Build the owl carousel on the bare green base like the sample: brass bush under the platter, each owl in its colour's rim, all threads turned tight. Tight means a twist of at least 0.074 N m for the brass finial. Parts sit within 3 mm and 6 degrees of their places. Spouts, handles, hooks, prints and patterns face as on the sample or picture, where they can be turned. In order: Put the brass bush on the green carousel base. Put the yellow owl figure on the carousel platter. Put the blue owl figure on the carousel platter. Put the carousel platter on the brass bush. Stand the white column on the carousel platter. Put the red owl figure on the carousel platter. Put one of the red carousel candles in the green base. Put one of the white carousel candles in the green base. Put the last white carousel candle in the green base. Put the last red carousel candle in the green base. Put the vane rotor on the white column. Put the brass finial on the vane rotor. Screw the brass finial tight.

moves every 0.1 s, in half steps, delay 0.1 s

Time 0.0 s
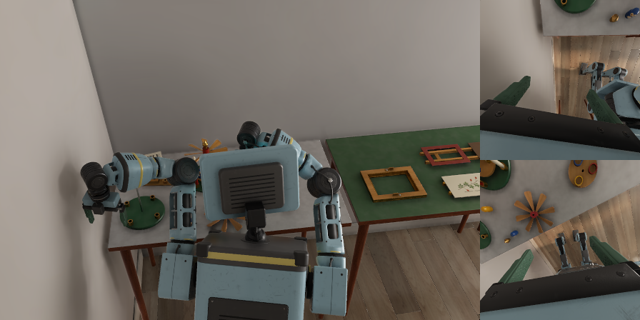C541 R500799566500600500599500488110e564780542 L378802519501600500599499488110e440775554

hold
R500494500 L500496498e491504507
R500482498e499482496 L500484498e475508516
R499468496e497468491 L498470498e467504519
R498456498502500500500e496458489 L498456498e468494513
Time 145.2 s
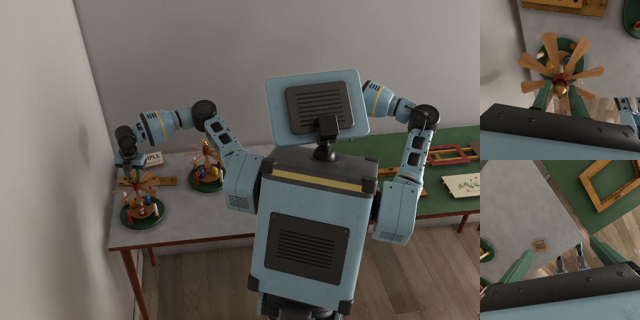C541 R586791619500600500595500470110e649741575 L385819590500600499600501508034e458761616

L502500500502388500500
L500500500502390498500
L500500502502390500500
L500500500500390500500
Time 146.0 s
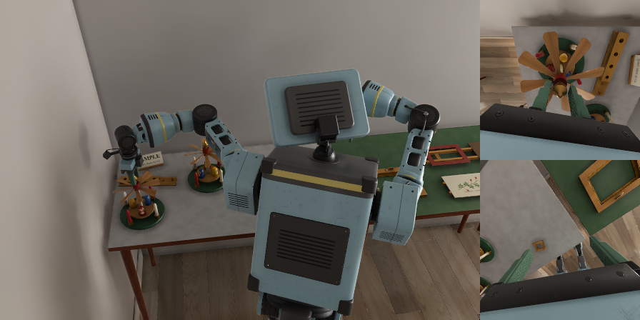C541 R586791619500600500595500470110e649741575 L385819591500600499498501600034e457765616

L500500500500498500500
L500500500500500500487
hold
hold
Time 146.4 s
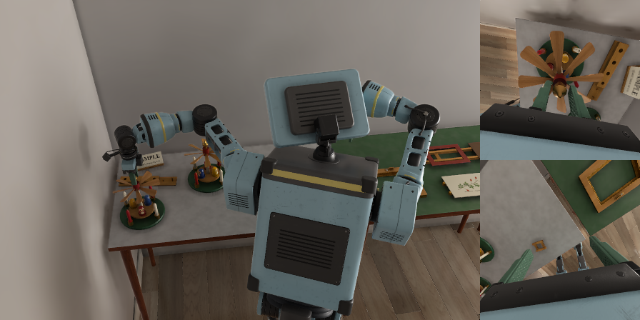C541 R586791619500600500595500470110e649741575 L385819591500600500495500600028e457765616

hold
L500500500500504500500
L500500500500522500496
L500502500500544500500
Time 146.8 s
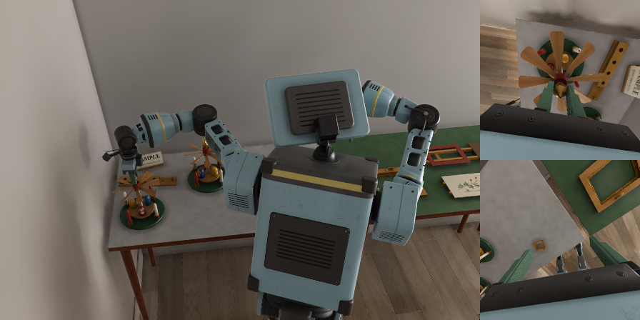C541 R586791619500600500595500470110e649741575 L385819590500600500502500600024e457764616

L500502500500574500500
L500504500498598500500
L500504500498608500500
L500504502498610500500
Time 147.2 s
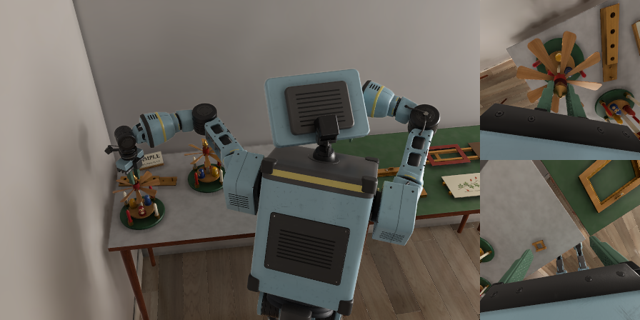C541 R586791619500600500595500470110e649741575 L385819590500600500563500577024e457763616

L500504502498612500500
L500504502498612500500
L500504502498610502500
L500504502498610502500e502484498
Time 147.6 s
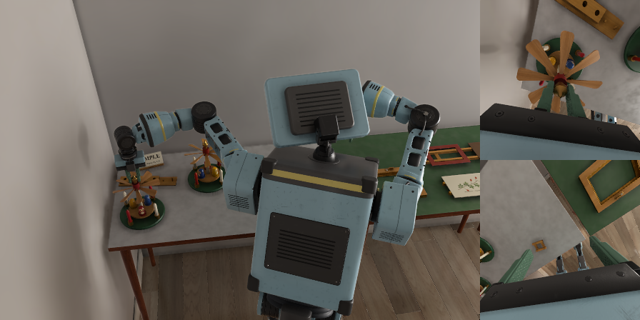C541 R586791619500600500595500470110e649741575 L385819590500600500600500505024e457760616

L500504502498612502500
L500504502500612500500
L500504502500610500500
L502504502500610500500
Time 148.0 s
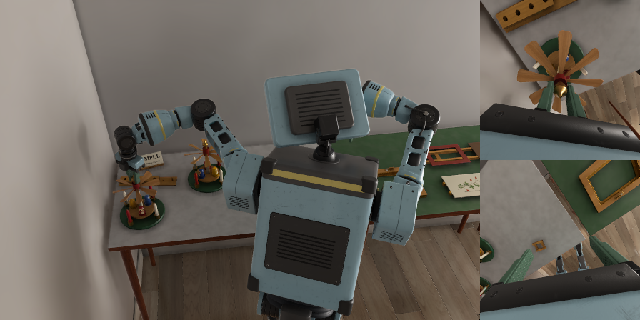C541 R586791619500600500595500470110e649741575 L384819590500600500571500430024e457757615

L502504502500612500500
L502504502500612500500
L502504502498610500500
L502504502498610500500e499474492
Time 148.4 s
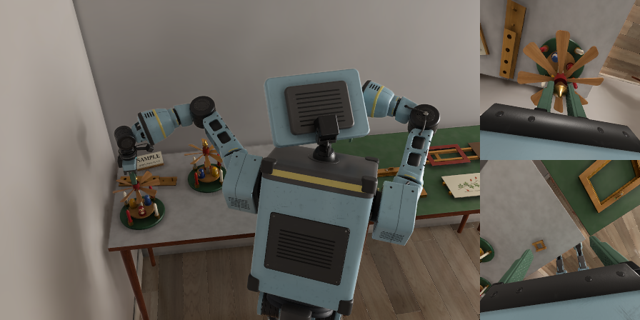C541 R586791619500600500595500470110e649741575 L384819591500600500495500400024e457753614

L502504500498612500500
L502504500498612500500
L502504500498610500500
L502504500498610500500
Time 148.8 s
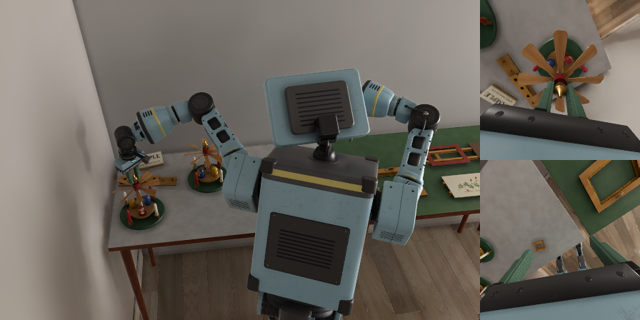C541 R586791619500600500595500470110e649741575 L385819591500600501423501436024e456747611

L502504500498612502500
L502504500498612502500
L502504498498610500500
L502504498498610500500
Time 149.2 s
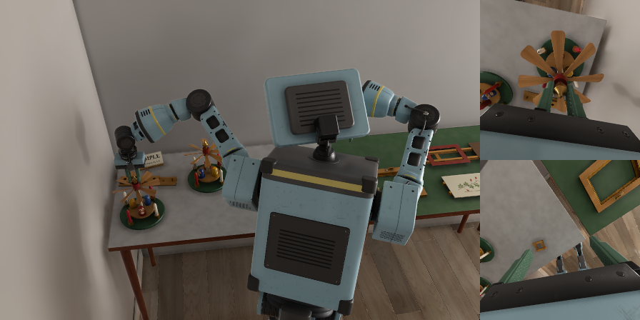C541 R586791619500600500595500470110e649740575 L385819591500600501400500504024e456743609

L500504498500610500500
L500504498500608500500
L500504500500596500500
L500504500500578500500
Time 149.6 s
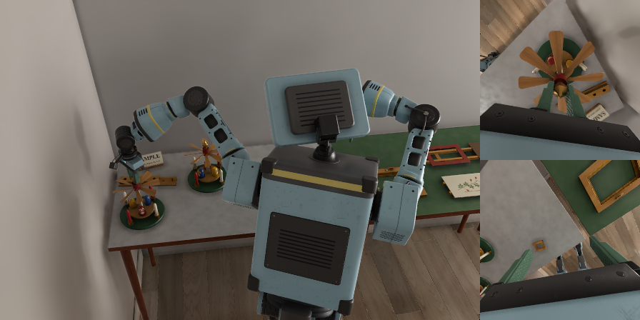C541 R586791619500600500595500470110e649740575 L385819591501600500440500580024e454735604

L500504500500546500500
hold
L500504500500502500500
hold
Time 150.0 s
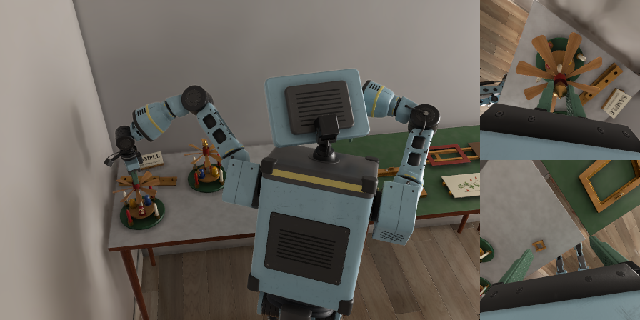C541 R586791619500600500595500470110e649740575 L385819591501600500459500591024e454733603

L500504500500500500510
hold
hold
hold
L500500498500496500500
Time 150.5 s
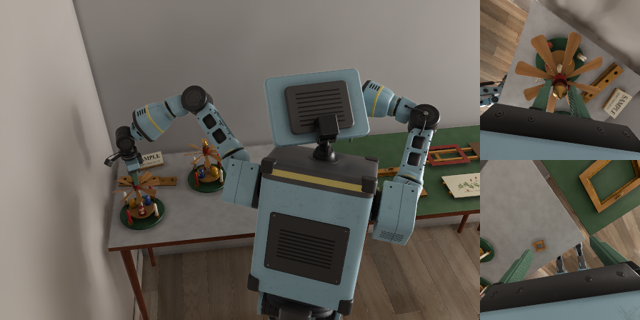C541 R586791619500600500595500470110e649740575 L385820591501600500459500591034e454733603

L500500500500478500500
L500500500500454500500
L500500502500426500500
L500500500500402500500
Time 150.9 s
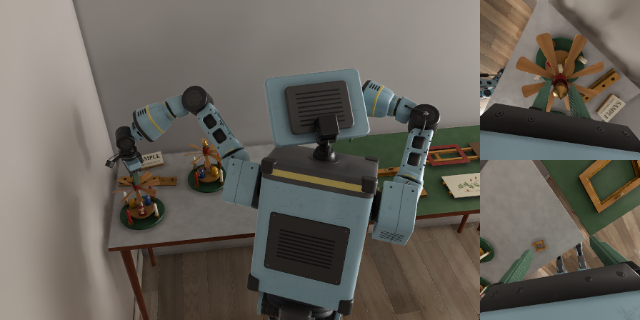C541 R586791619500600500595500470110e649740575 L385820591501600500438500578034e454736605

L500500500500392500500
L498500500500390500500
L498498500500390500500
L500498500500390500500
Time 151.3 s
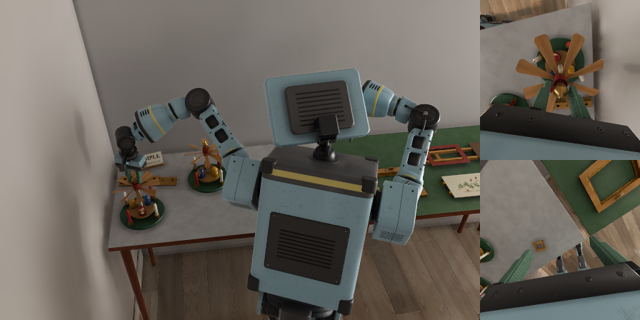C541 R586791619500600500595500470110e649740575 L385820591500600500400500509034e456742609

L500500500502390500500
L500500500502390500500
L498500500500388500500
L500500500500388500500
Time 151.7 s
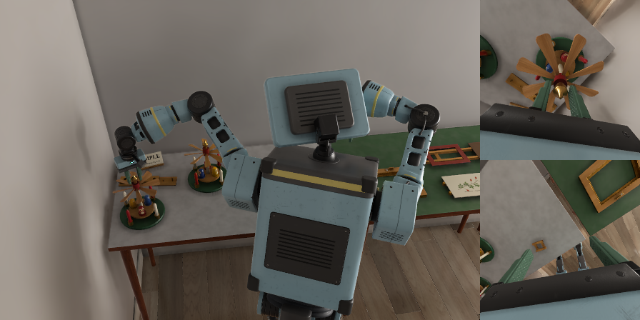C541 R586791619500600500595500470110e649740575 L385820591500600501419501441034e457747611

L500500500500390500500
L500500500500390500500
L500500498500390500500
L500500498502392500500
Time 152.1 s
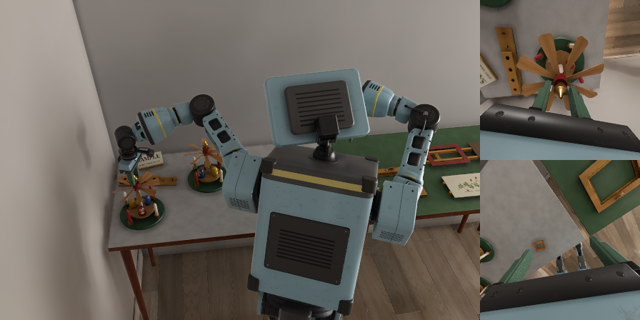C541 R586791619500600500595500470110e649740575 L385820591500600500500500400034e457753614

L500500500502408500500
L500500500500432500500
L500500500500462500500
hold
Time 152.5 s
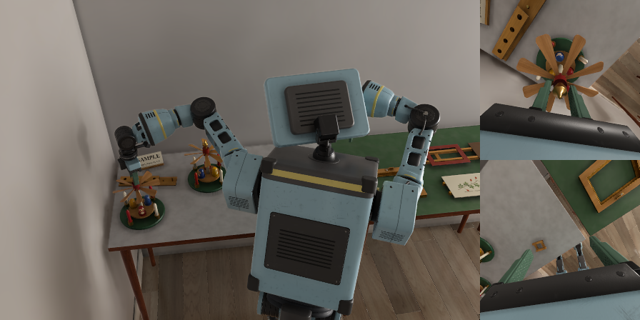C541 R586791619500600500595500470110e649740575 L385820590500600500557500418034e457756615

L500500500500498500500
L500500500500500500487
hold
hold
